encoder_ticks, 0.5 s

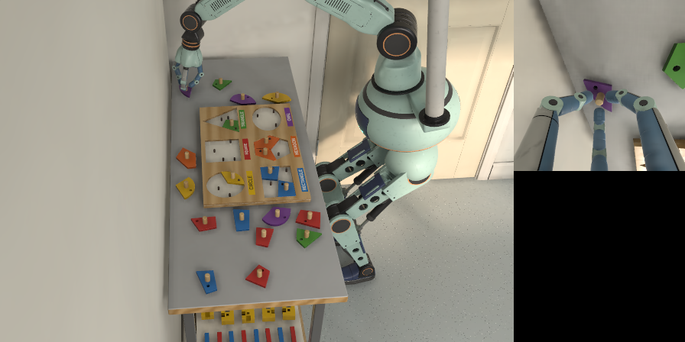R joints 17 47 71 8 43 -158, 612 -178 782, 17 0 -98, -71 69 -13, 23, tips 0 -20 146, 17 10 146, -17 10 146. Torso joints 198. Base. Camera 568 1567 1952, -9 -74 -67, -99 11 1
2236,2586,2852,2144,2533,252,23,0,-20,146,17,10,146,-17,10,146,198,0,0,2048

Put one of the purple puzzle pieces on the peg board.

2235,2593,2850,2144,2527,252,8,0,-12,147,10,6,147,-10,5,147,198,0,0,2048
